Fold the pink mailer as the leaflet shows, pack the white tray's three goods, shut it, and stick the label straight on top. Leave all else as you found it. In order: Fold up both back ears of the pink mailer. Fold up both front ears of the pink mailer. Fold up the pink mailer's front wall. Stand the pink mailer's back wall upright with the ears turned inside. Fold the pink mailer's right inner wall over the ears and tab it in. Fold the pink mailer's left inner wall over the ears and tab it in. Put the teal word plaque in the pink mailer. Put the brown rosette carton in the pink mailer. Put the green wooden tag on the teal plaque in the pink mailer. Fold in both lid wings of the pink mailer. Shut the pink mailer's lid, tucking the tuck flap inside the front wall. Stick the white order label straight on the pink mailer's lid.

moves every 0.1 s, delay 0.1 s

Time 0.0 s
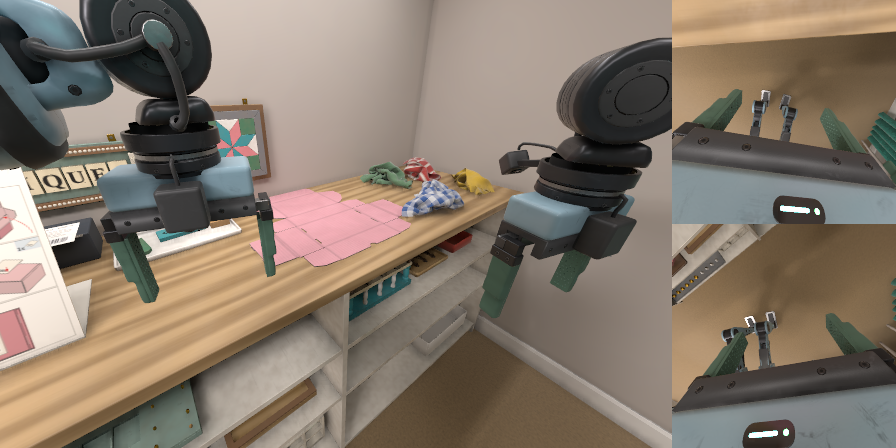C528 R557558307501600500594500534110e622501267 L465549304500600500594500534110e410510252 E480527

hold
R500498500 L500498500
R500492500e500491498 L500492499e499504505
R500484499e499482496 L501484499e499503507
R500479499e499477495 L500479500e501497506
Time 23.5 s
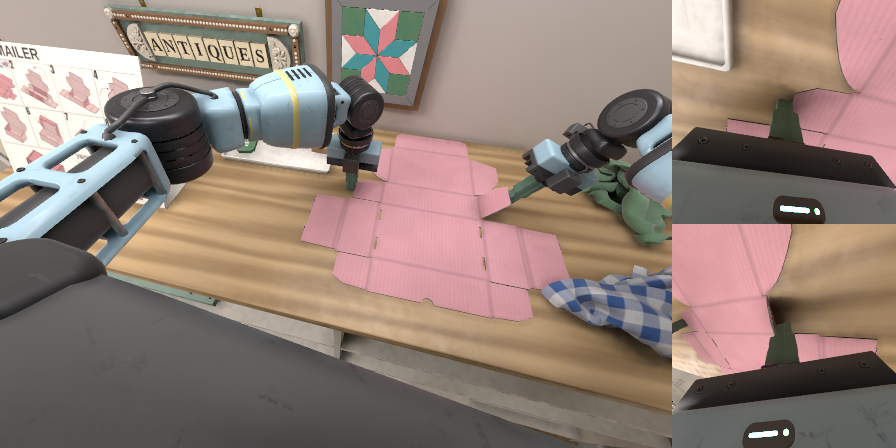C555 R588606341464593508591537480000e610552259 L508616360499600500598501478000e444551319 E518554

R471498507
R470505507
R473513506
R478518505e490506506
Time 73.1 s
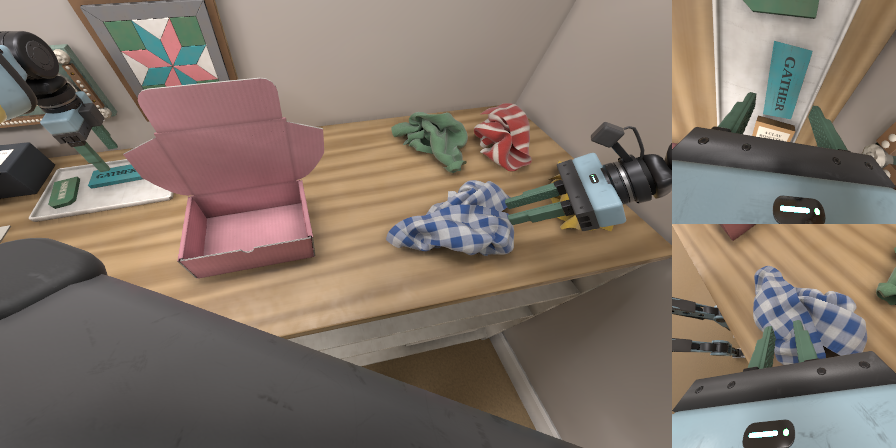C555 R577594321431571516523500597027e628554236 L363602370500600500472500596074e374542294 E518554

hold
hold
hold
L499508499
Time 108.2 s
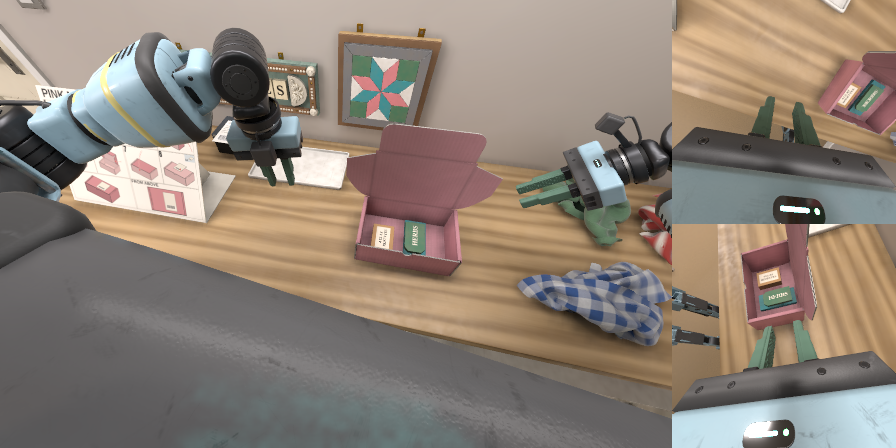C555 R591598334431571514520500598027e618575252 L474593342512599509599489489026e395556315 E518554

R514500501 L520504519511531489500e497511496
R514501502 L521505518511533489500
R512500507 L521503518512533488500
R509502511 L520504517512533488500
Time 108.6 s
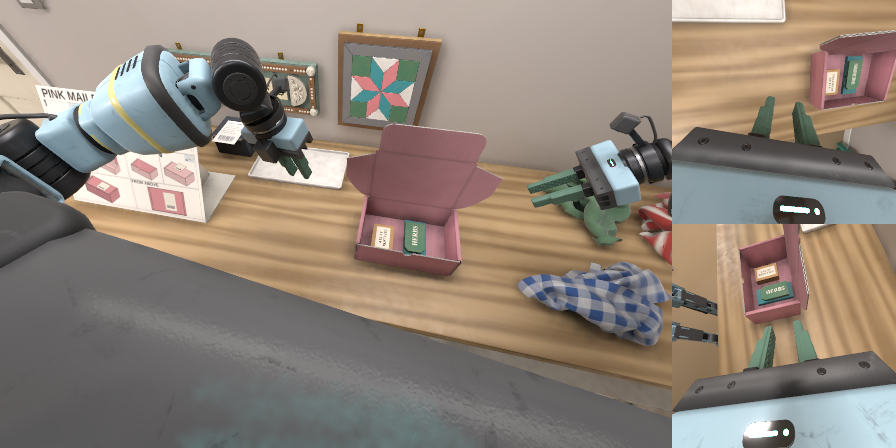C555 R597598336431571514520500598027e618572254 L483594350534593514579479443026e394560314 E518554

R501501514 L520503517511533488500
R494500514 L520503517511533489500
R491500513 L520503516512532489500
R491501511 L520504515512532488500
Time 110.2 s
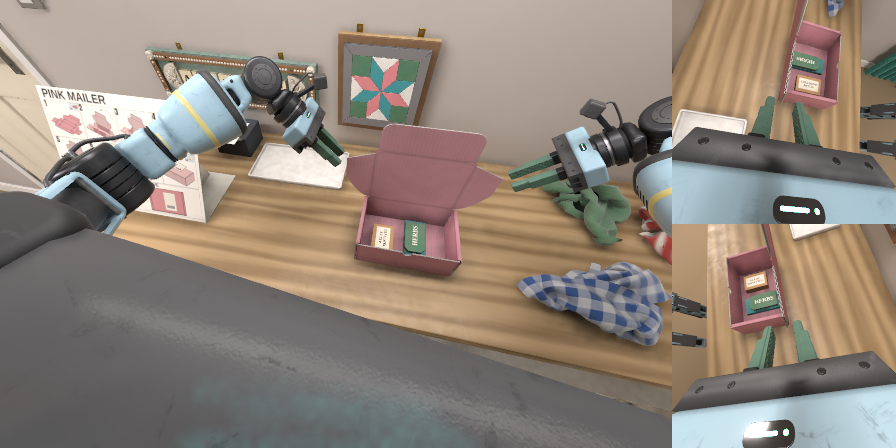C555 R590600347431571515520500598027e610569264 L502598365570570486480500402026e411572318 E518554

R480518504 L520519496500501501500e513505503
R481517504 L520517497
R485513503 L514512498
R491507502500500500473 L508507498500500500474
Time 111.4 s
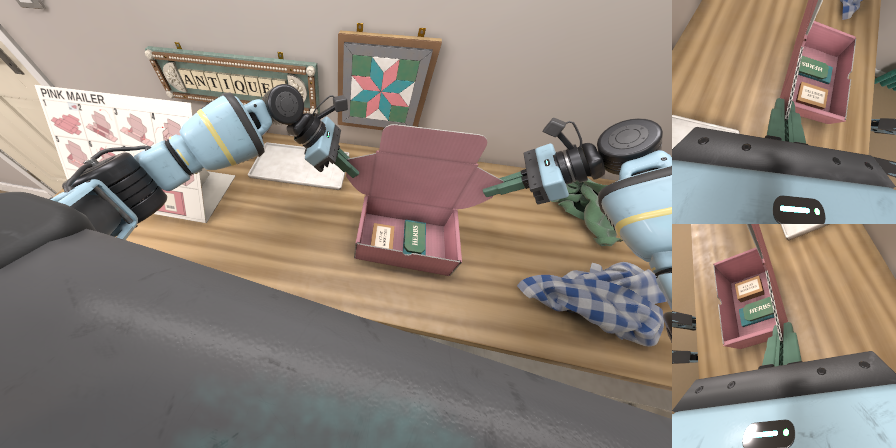C555 R581607346434571526536500593002e611580256 L511606361570571498496501400002e411575316 E518554

R496501489502527500500 L500501487502473499500e478507488
R495501488503528500500 L501502487503472499500e485514487
R494502488503529500500 L501502487503471498500e493517488
R493503489504529500500 L503503488504471498500e502520489
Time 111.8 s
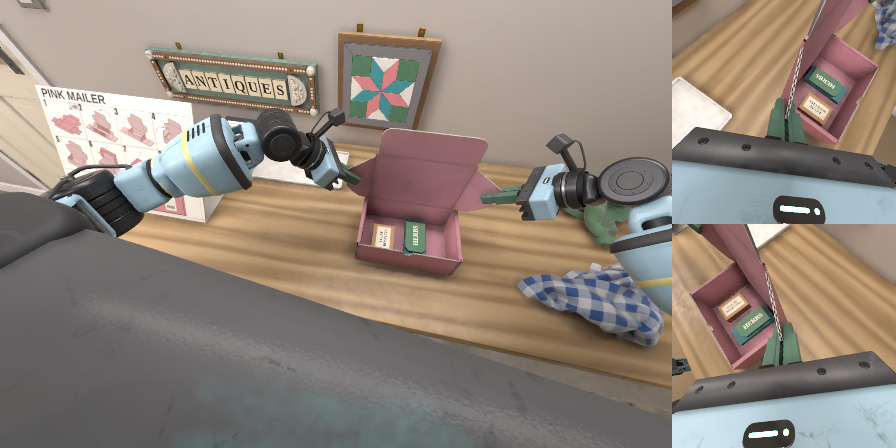C555 R578608341451568554571495570002e619588238 L511606355567568530536505407002e404580311 E518554

R493504490505529501500 L504504488504471497500
R491506490506528501500e492523478 L505505488505471496500
R490507490507528502500e481532482 L505506488506471495500
R490508491507528503500 L506507488507471494500
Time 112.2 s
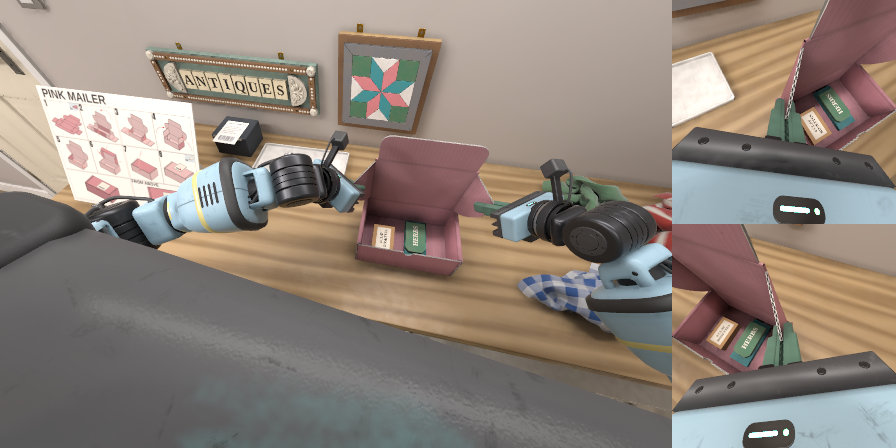C555 R574609337478559578594492533002e616598226 L513608349551560562573508432002e411593305 E518554

R489509493507529504500 L507507489506471493500
R490510494508528505500 L508508490507472492500
R491511494510526505500 L507509490508475491500
R492513494512521504500 L505511490511480491500e527520480
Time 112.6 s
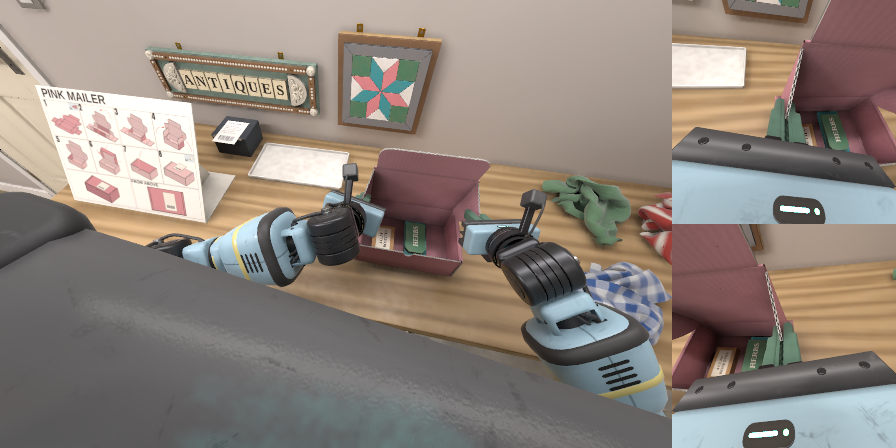C555 R569611333509545589600497491002e597615221 L516610345527545585595503468002e428608296 E518554

R494515493515515502500 L503512491513486492500e515515483
R497517493516509500500 L501513492515491493500e506512484
R498517493516505498500 L500514492516495495500
R500516494513503498500 L500513494514498496500
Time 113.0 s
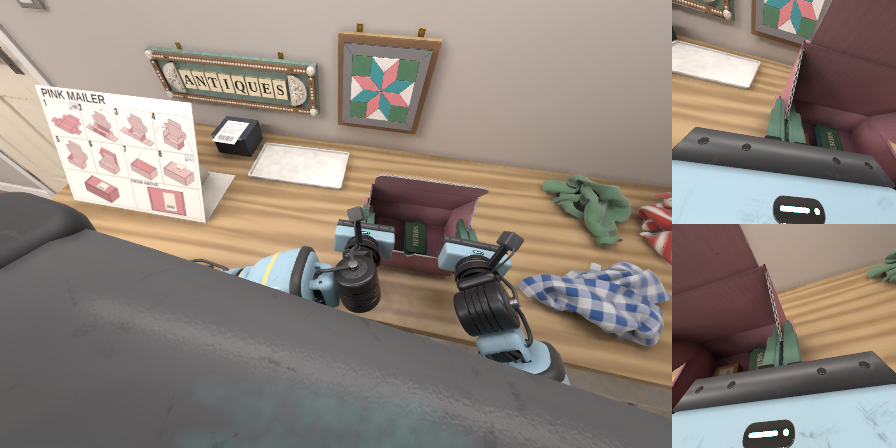C555 R566616330522520596597503477002e581623208 L517615341518521596598498483002e431613289 E518554

R500514496511502498500 L499511496512500497500
R500511498506501498500 L499507498507500499500
L500504499502500500500
hold
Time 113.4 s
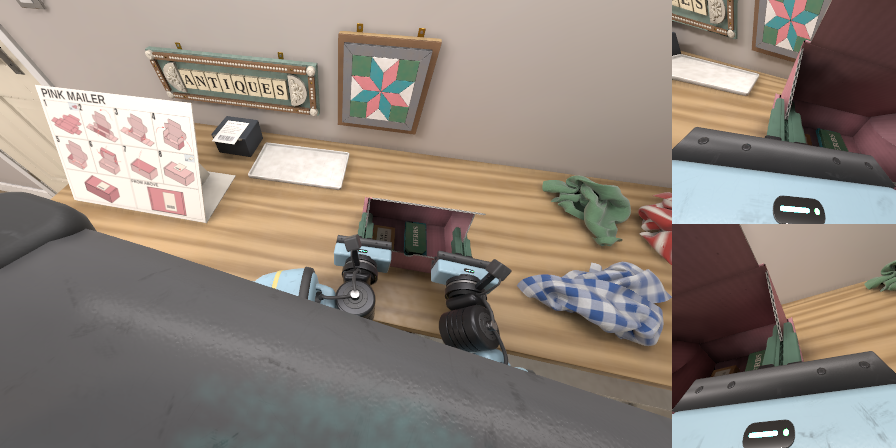C555 R566618329522507597597504477002e574625202 L517618340518508598598497482002e430615287 E518554

hold
R499504496498501500514 L500501500499500500500
R496504491
R493502482e499499485
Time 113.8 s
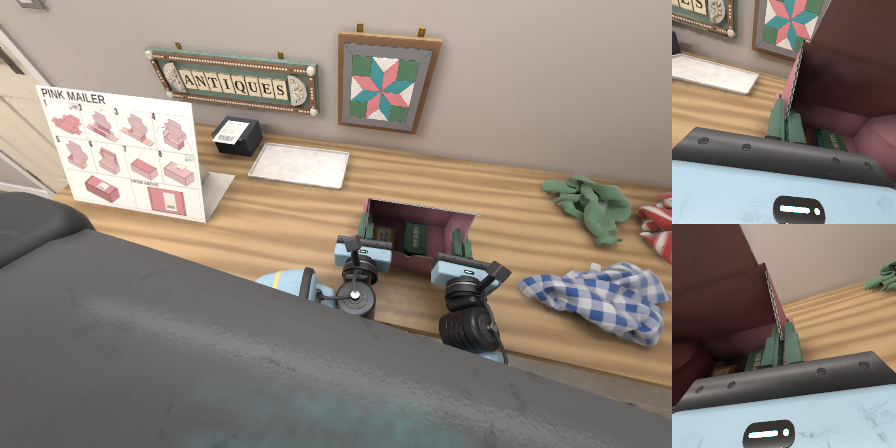C555 R565619327523508597597504477016e573625200 L517618339518508598598497482002e430615286 E518554

R494497475498500500534e505497479
R502490473494496496500
R512483477489491493500
R520479488486486491500
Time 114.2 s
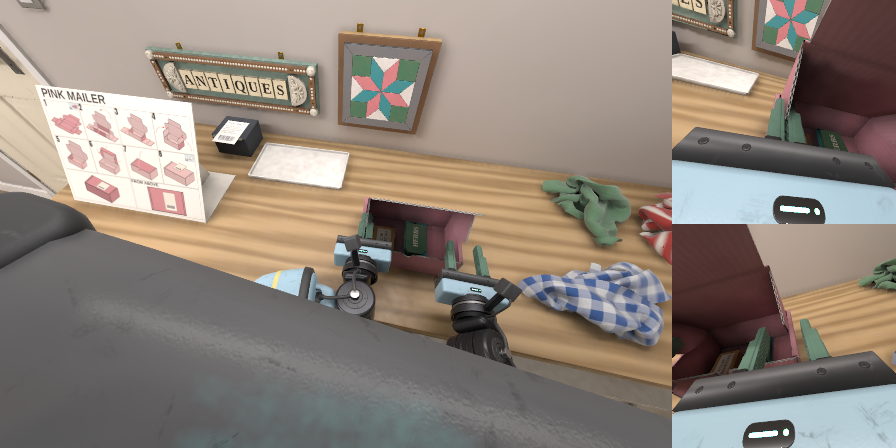C555 R566615316518515597598497483050e586621193 L517618340518508598598497482002e430615287 E518554

R525478498484484490500
R525476504483484489534
R519474508483484488500
R514473509482483489500
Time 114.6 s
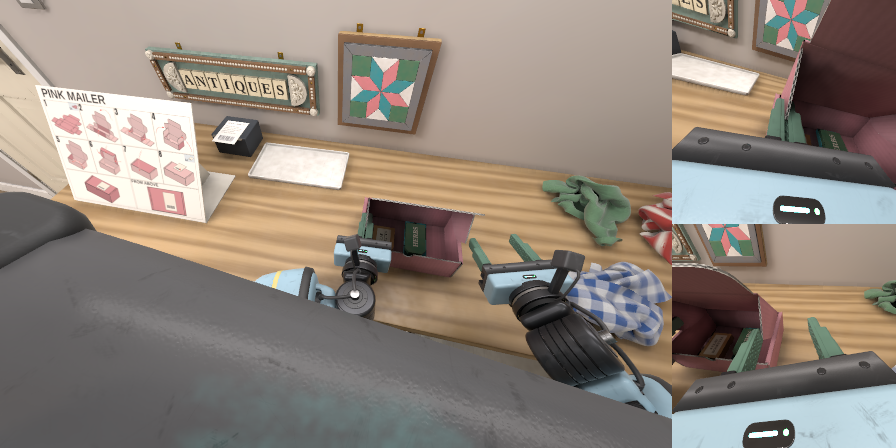C555 R576605317499537593597479509079e619599203 L517618339518509598598497482002e430615287 E518554

R509471512482484489500
R502470515482484490500e520462542
R496469517482484490500
R494466519482483489500
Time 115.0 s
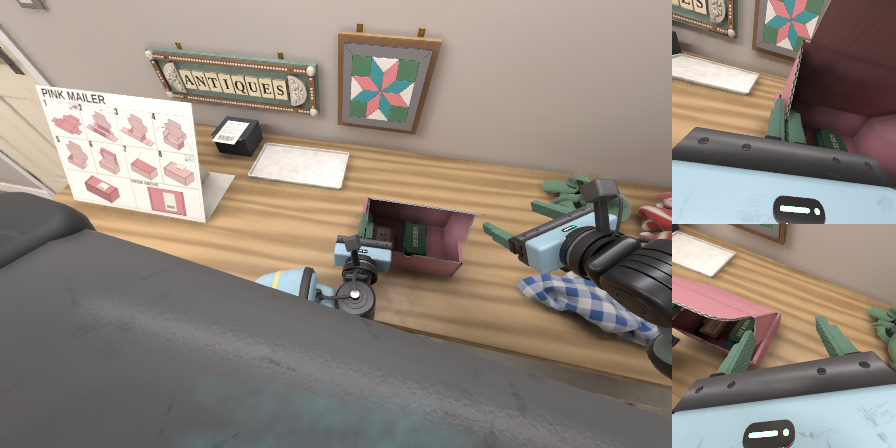C555 R578592323487561578587470539084e630581221 L517618339518508598598497482002e430615287 E518554

R492465520480481488500
R484471519478479487500
R474480518477477486500
R463495515477478486500
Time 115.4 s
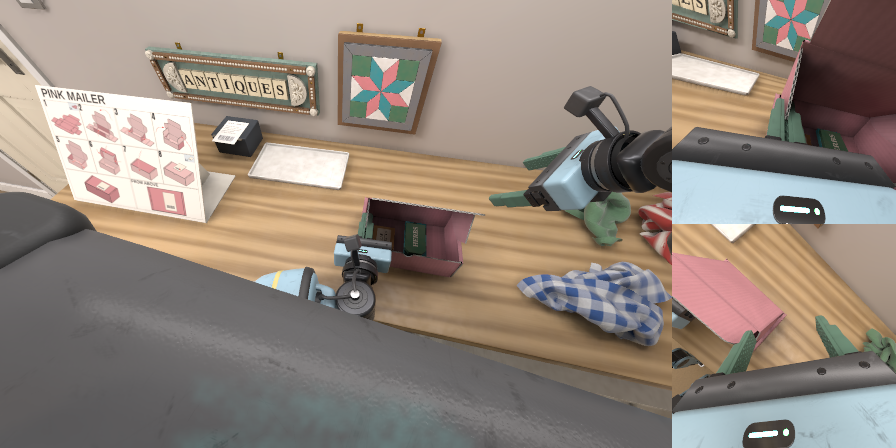C555 R571581331482585549564473572084e624567249 L517618339518508598598497482002e430615287 E518554

R455506511478479486500
R454512509480480486500
R457512508481481487500e455473544
R465511507484485489500e461470533
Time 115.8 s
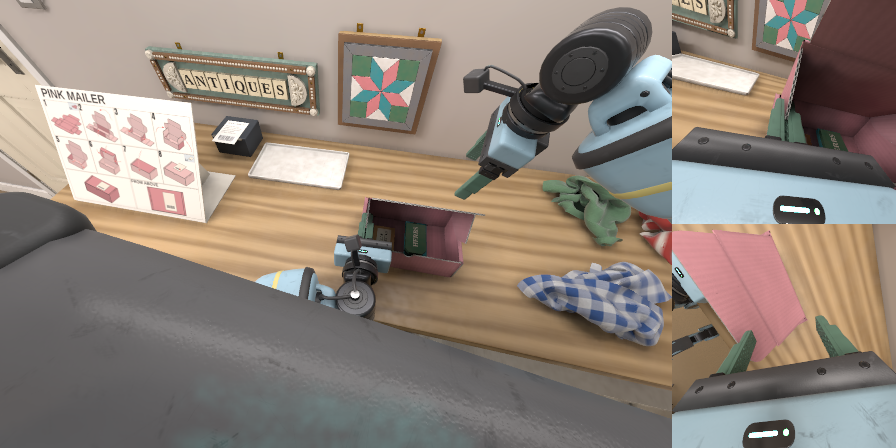C555 R552584335491599515534489594084e604557272 L517618339518508598598497482002e430615287 E518554

R473508506488488492500e467474524
R482506504492492495500e477483515
R490503503495496497500e486489509
R496501501498498499500e494494504
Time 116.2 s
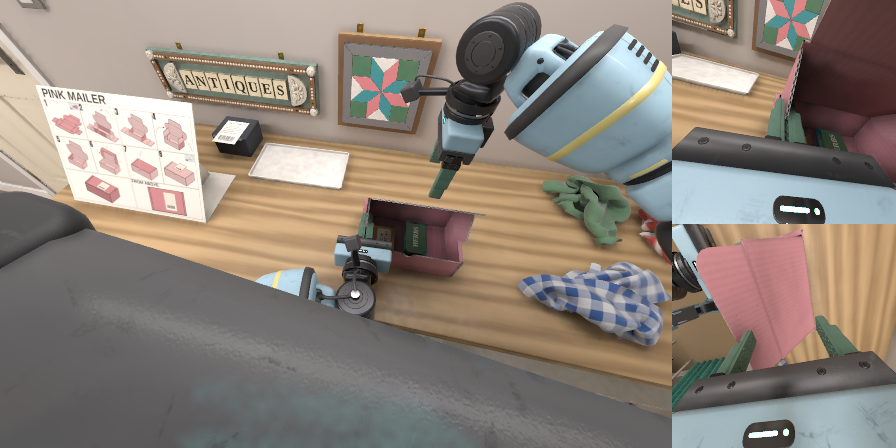C555 R544587337500600500521500598084e593549279 L517618339518508598598497482002e430615287 E518554

hold
R500500500
hold
hold
hold
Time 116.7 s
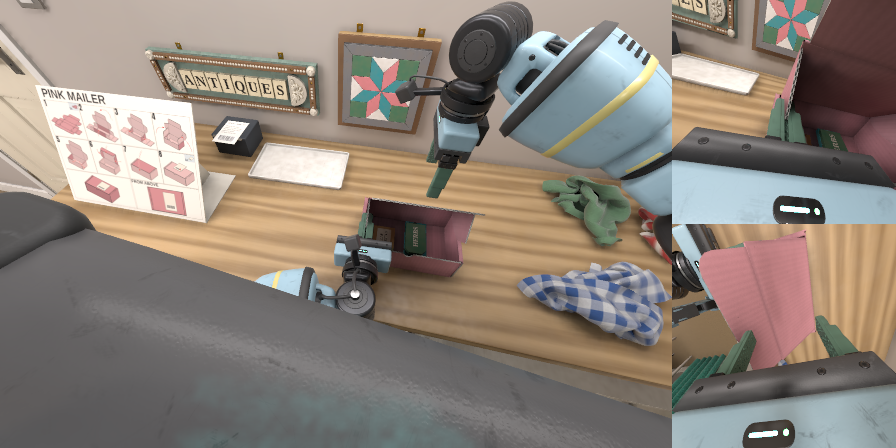C555 R544587337500600500520500598084e593548280 L517618339518508598598497482002e430615287 E518554

R497504494500500500504
R494509488500500500510
R495512488498500500500
R497514490496500501505
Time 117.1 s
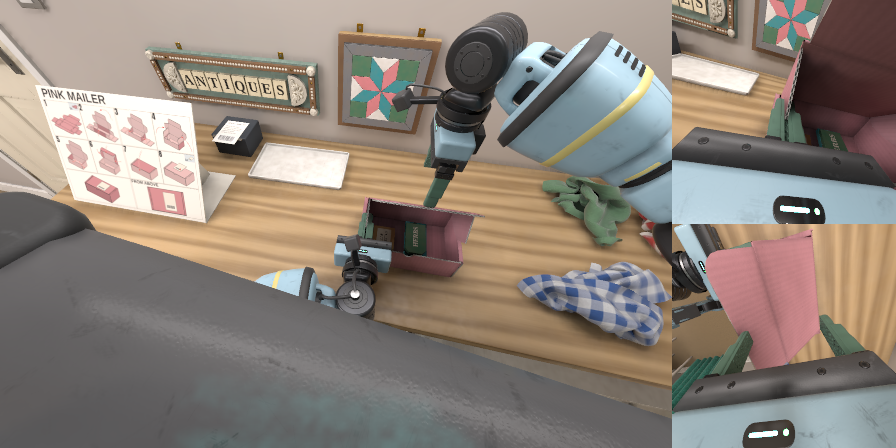C555 R542590333500600499520501598094e594550279 L517618339518508598598497482002e430615287 E518554

R498519492494500501500 L500501501
R499522493493500501504
R499525496493500502500
R500526498492500502500
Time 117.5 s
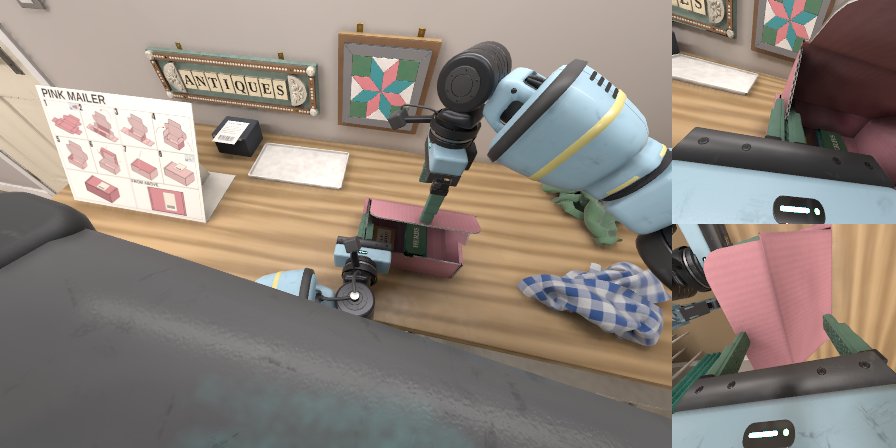C555 R541598330498599489519511597103e593555279 L517618339519507598598497482002e430615287 E518554

R501525502491500502500
R501524504492500502500
R501523505492500501500
R501522505492500501492
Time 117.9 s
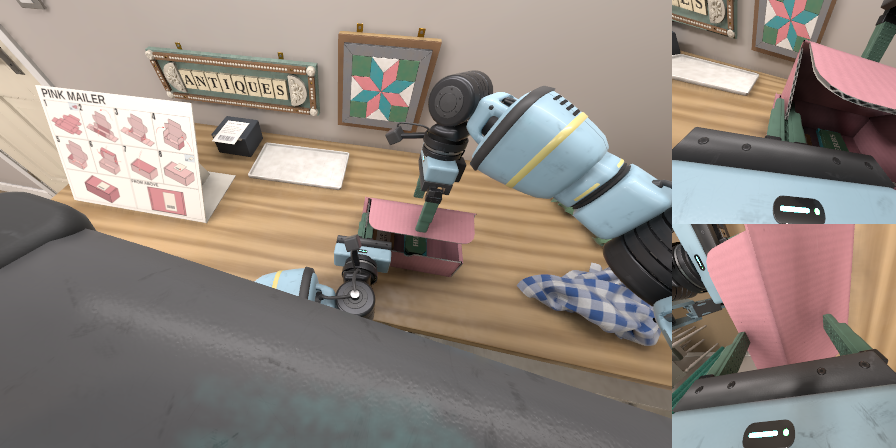C555 R542607331495597475519526595103e587560281 L517618340518508598598497482002e430615287 E518554

R501517506498500501500
R501513506504500499487
R501512505506500499500
R501511504505500499490
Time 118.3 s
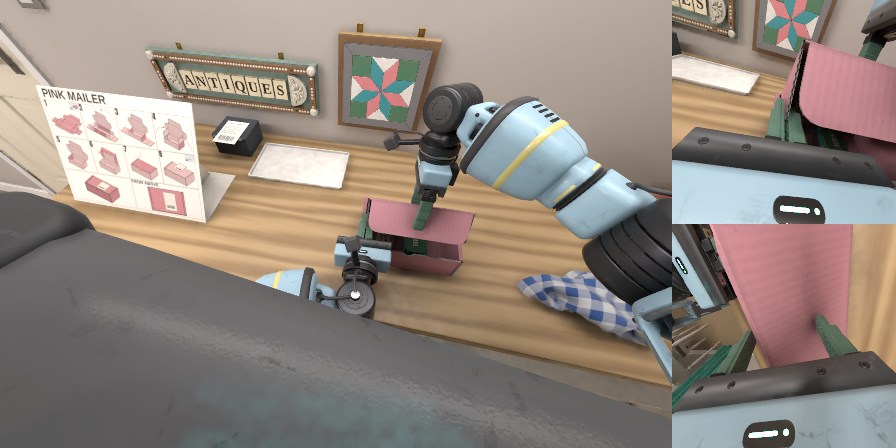C555 R542611333495597477519523595083e586561281 L517618340518508598598497483002e430615287 E518554

R501510504504500499500
R501509503503500499494
R501508503
R501507502500500500500 L500500500499500500512
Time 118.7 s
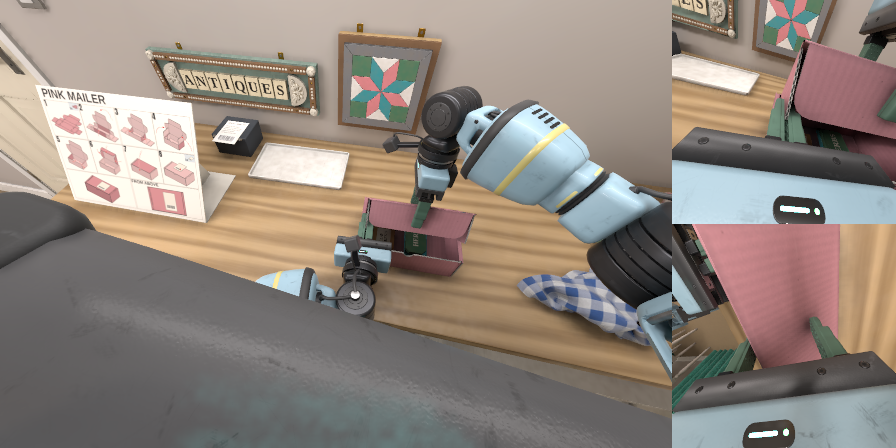C555 R542613335497598483519517597069e587561281 L517618340518508598598497482002e430615287 E518554

hold
L500499497
L499498489
L497497478
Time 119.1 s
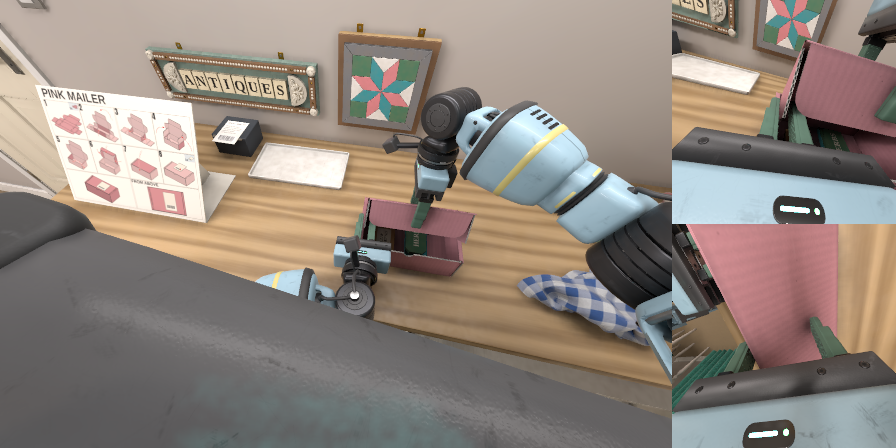C555 R542613336497598483519517597069e587562280 L517618338518508598598497482014e430615286 E518554

L495497467e497506489
L493497462e497507487
L493498466e497507486
L495498474e499505488
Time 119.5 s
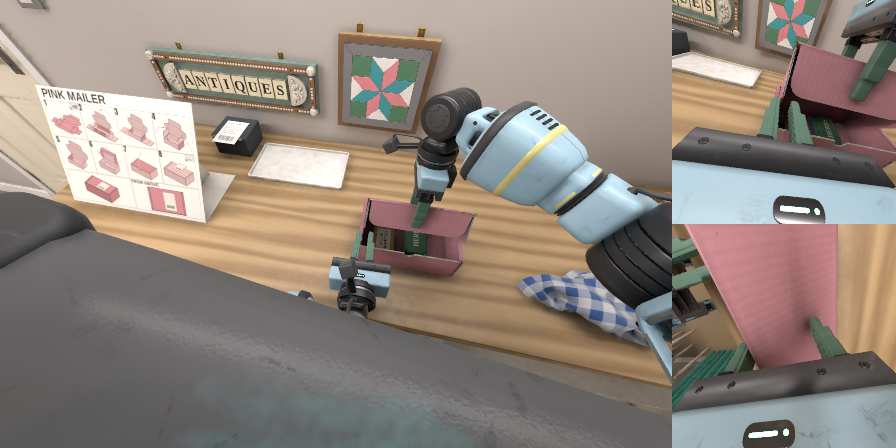C555 R542613336497599483519517597069e587562281 L514617323518509598598497482014e428618280 E518554

L498499485e500503494
hold
hold
hold
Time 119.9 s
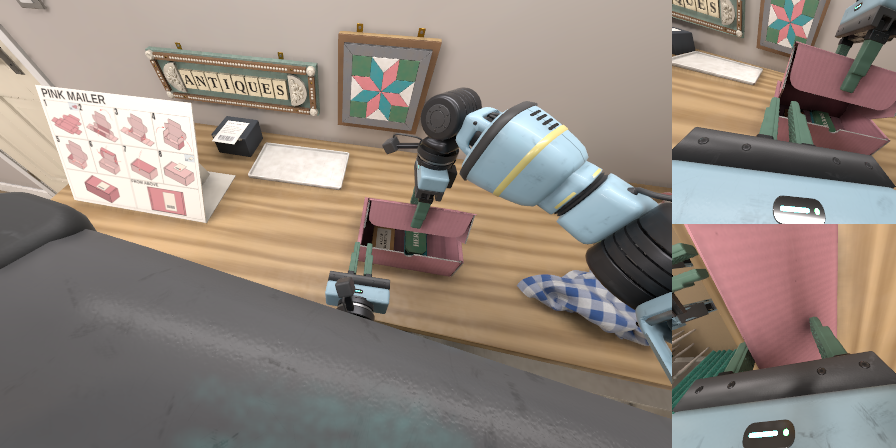C555 R542613335497599483519517597069e587562280 L513616319518509598598497482014e428619279 E518554

L500500501
hold
L501500501
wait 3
R501508497505500499500e511502495
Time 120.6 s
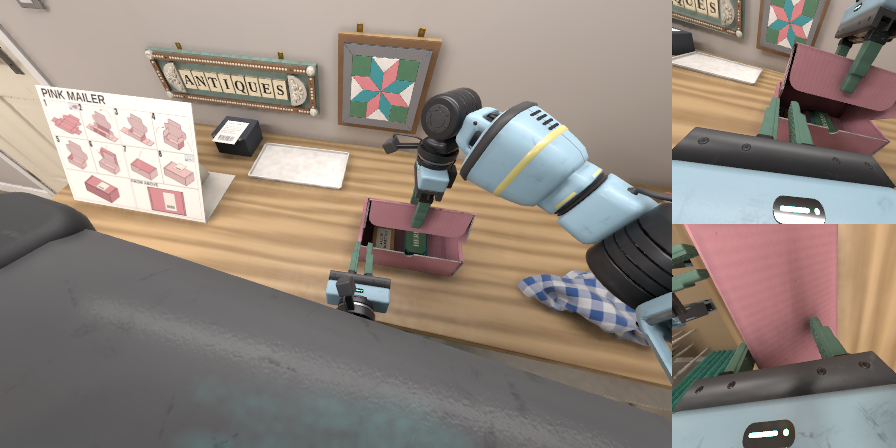C555 R542613336497599483519517597069e587562280 L514616319518509598598497482014e428619279 E518554

R500512495512500498500e520505490
R500514494514500497500
R500515494514500497503
R501515495514500497500
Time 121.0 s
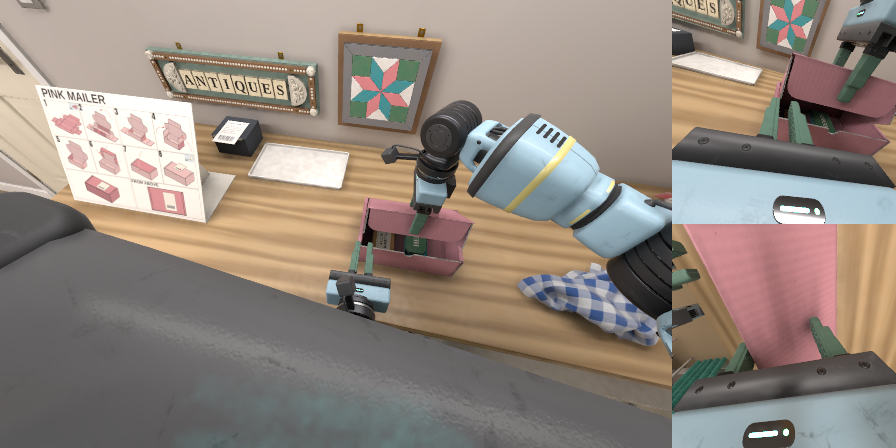C555 R542617334500600501519499598070e595564276 L514616319518509598598497482014e428619279 E518554

R500514496512500497500
R500512496508500498500
R500510496504500500505
R500509495500500500500
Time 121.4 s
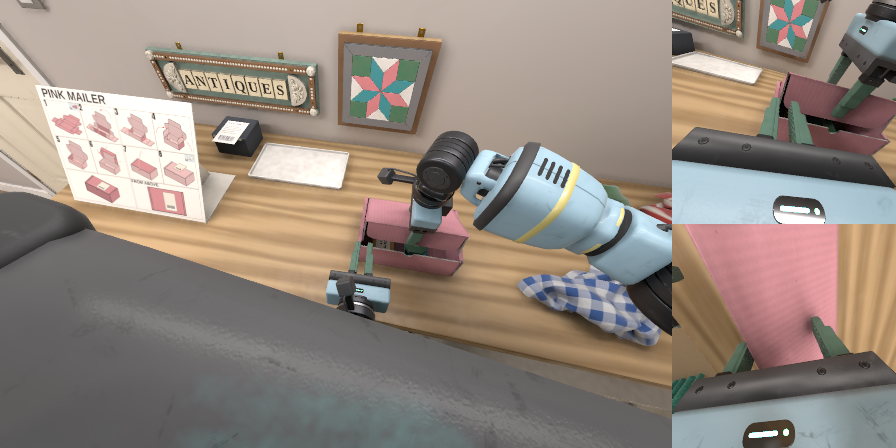C555 R542621332503598518518482597078e599567272 L514616319518509598598497482014e428619279 E518554

R500507495497500500523
R499505492493500501500
R499502491491500502507
R499504492492500502500
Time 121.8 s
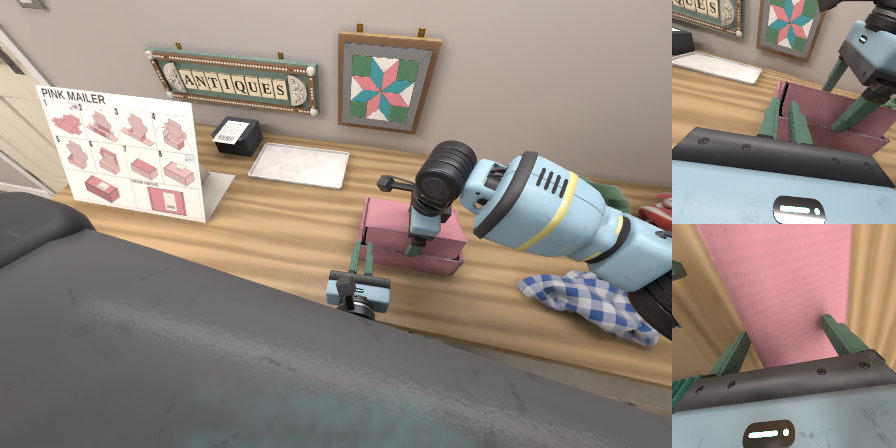C555 R541623329502599513518486597101e599568272 L514616319518509598598497482014e428619279 E518554

R500508495494500501500
R500510497
R500511498496500501497
R500510499494501501500
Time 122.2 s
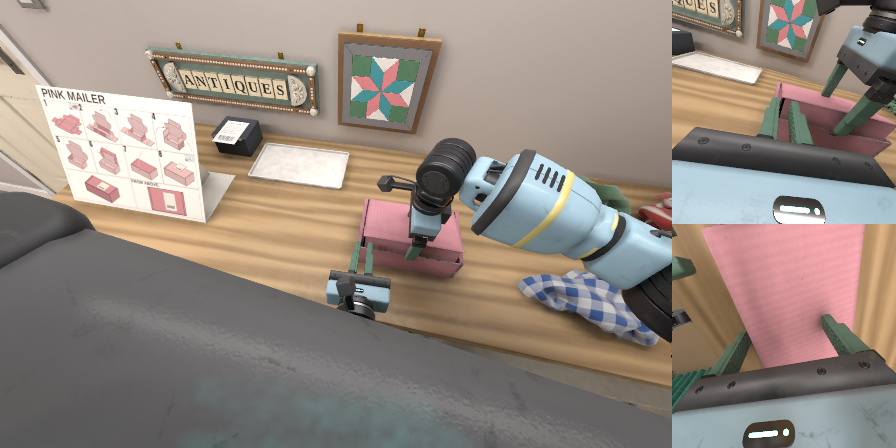C555 R541625328501600508518492598097e598569272 L514616319518509598598497482014e428619279 E518554

R500508499493501501500
R500507500495500501500
R501508500
hold
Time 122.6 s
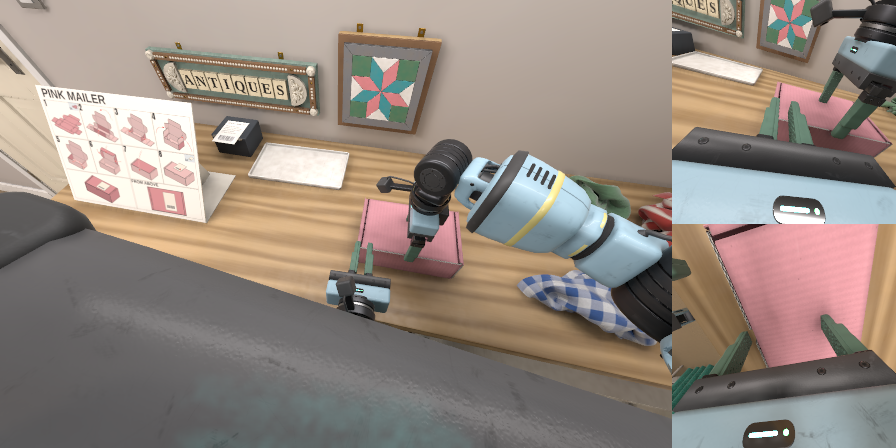C555 R541627328500600501519499598097e597570273 L514616319518509598598497482014e428619279 E518554

hold
hold
R501497500 L503500506495500501520
R502487501498500500460 L506500511490499502500
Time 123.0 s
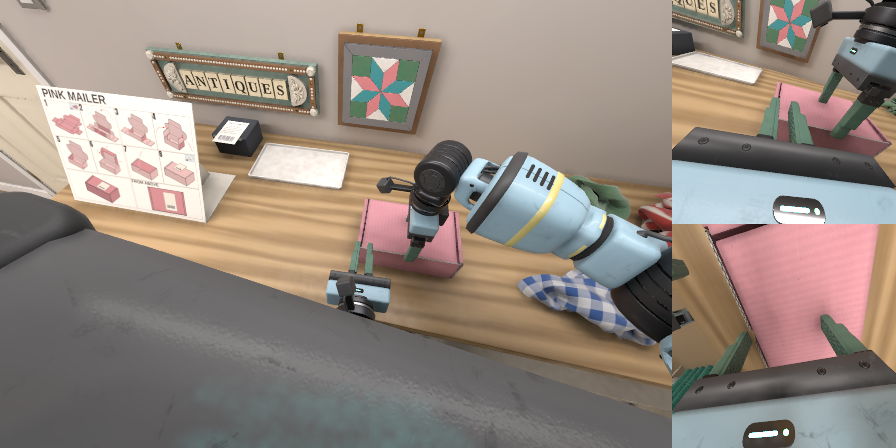C555 R541627328500600502519498598097e597570273 L514616319518510598598497482014e429619279 E518554

R507475507503499500460 L510499516485499502500
R513470514509498500460 L512500519480499503500
R524475526520497499460e523485489 L515499523474499504500e528493513
R534482537530496498468e532491480 L518499526469499505500e536490517
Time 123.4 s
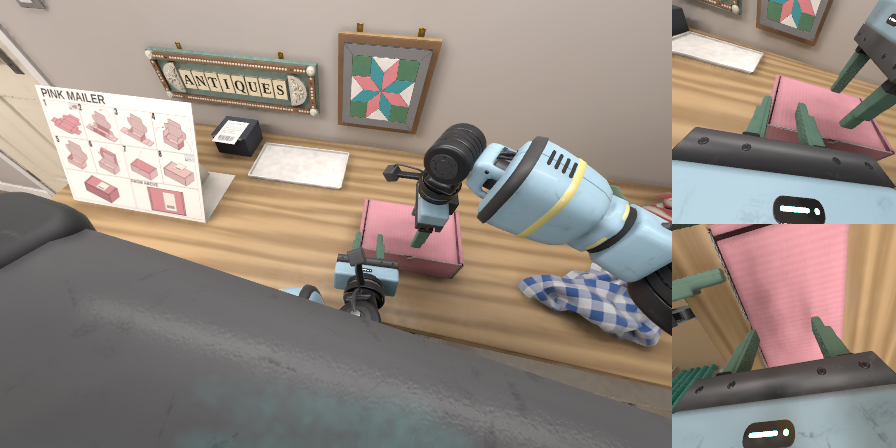C555 R545617332500599511517489598059e603564271 L518616327516535592599497485034e438617282 E518554

R540484543536495498500e535498473 L520499528467499505500e543486519
R542484545538494497500 L521499528465499505500e548480520
R543483545538494497500 L521497527465499505500
R542482544538495498500 L520495525465500505500
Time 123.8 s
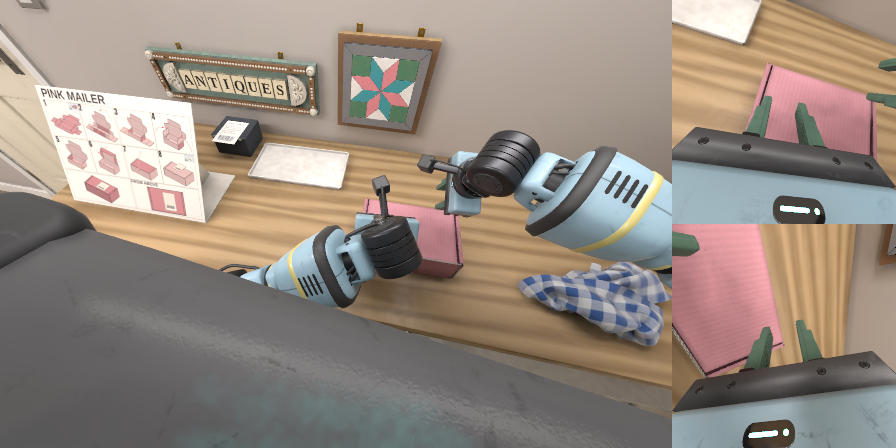C555 R562609351500580560508440580034e616565260 L527615339510576565599497488034e458609291 E518554

R539484540536495498500 L518496522468500505500
R536484536533495498500 L516495519472500504500
R532485531529496498500 L513493513475499504500e528457523
R528487526525496498500 L510489508478499503500e518456525
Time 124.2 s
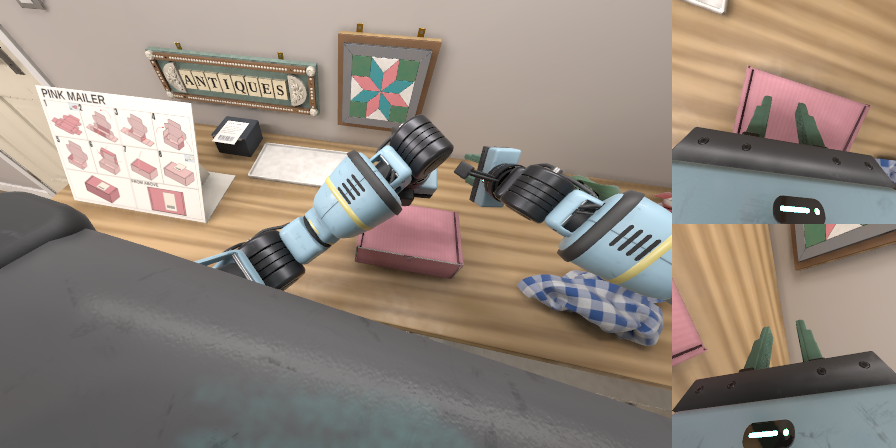C555 R578602368496540591502409541034e619574250 L534612349504597524599499489034e475591301 E518554

R521491520520497499500 L505488504483500503500e510463520
R515494514515498499500 L502489500488500502500e505473514
R509497507509499499500 L501493498494499501500e502485507
L500497499498499500500
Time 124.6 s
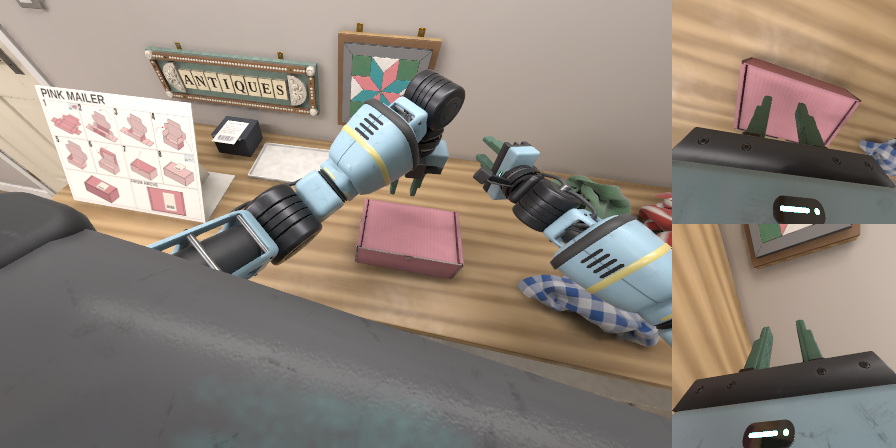C555 R586598375492515598499401515034e615584248 L537607349500600501599500489034e478579307 E518554

hold
hold
hold
hold
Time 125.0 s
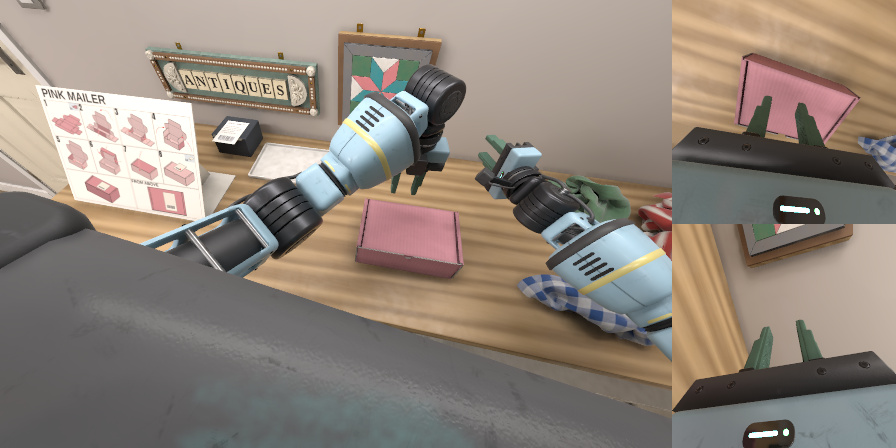C555 R587598376492514599499401514034e615584248 L537607349500600500599500490034e478579307 E518554

B500501502
B500505510
B501513525
B501521540
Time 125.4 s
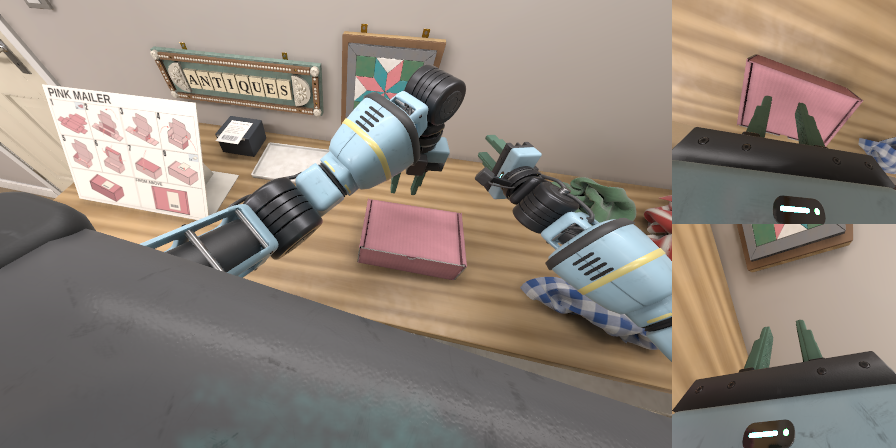C555 R586598376492514599499401514034e614585249 L536607350500600500599500490034e477579308 E518554

B501527551
B501530558
B502531560
B502530558
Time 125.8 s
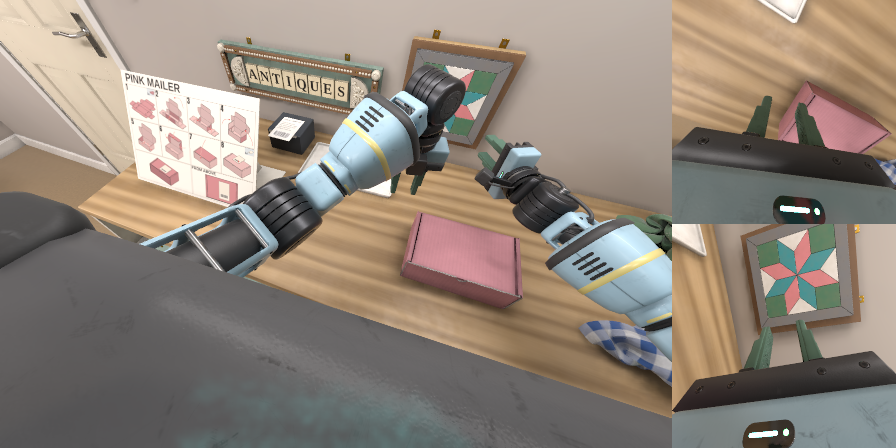C555 R587598376492514599499401514034e615585248 L537607349500600500599500490034e478579307 E518554

B501527551
B500521540
B500513526
R503500498 B501505512
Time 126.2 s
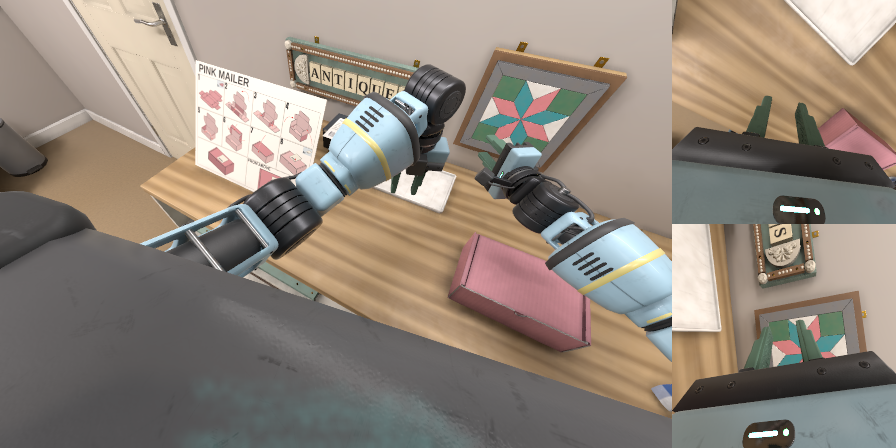C555 R587598376492514599498401514034e616585248 L537607349500600500599500490034e479579307 E518554

R504501499500500501500 B502504510
B505511522
B508520540
B510527553
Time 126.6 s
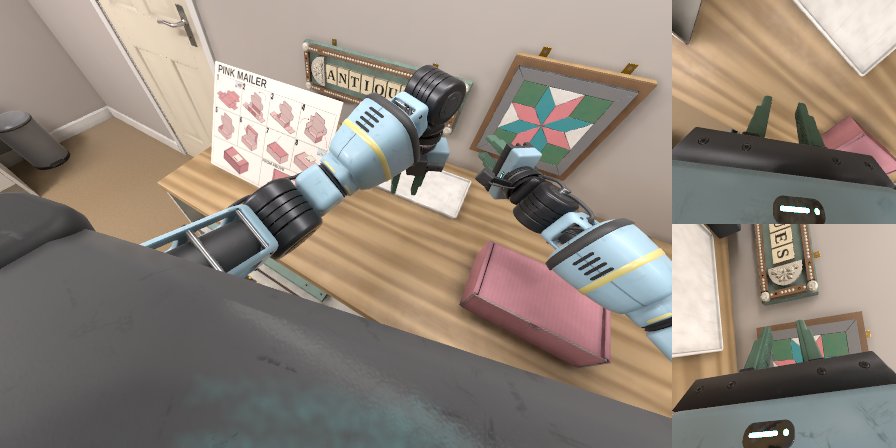C555 R586598376492514599499401514034e614585249 L537607350500600500599500490034e477579308 E518554

B511531561
B512531563
B511529560
B509525551
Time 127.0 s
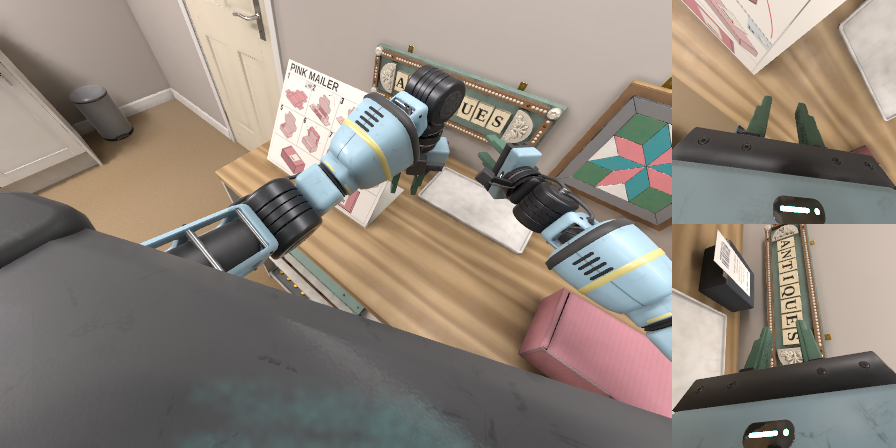C555 R587598376492514599499401514034e615585248 L537607349500600500599500490034e478579307 E518554

B507519537
B504511521
hold
hold
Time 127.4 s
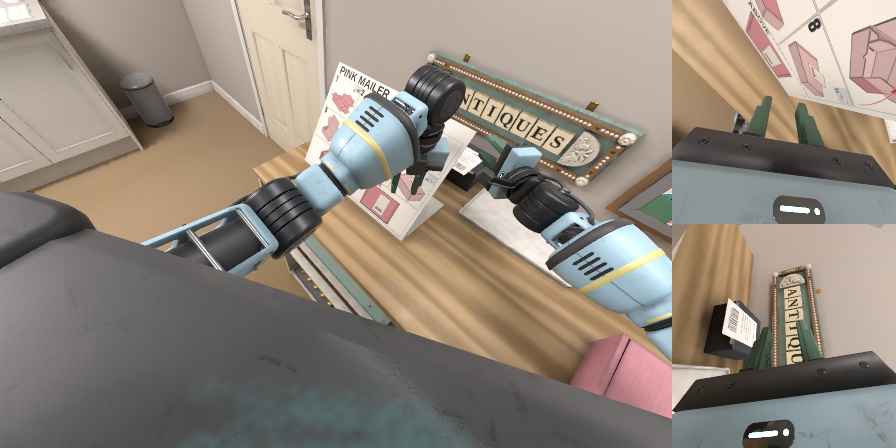C555 R587598376492514599499401514034e615585248 L537607349500600500599500490034e478579307 E518554

hold
R499500500
hold
hold
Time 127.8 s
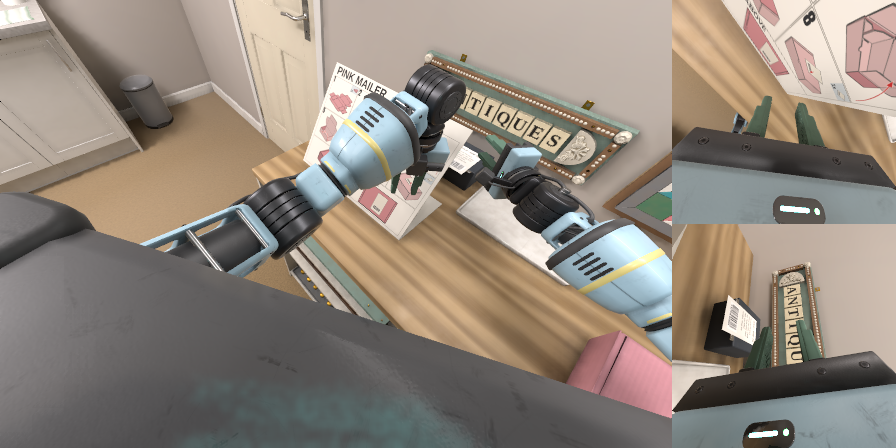C555 R587598376492514599499401514034e615585248 L537607349500600500599500490034e478579307 E518554

hold
hold
hold
R499512501
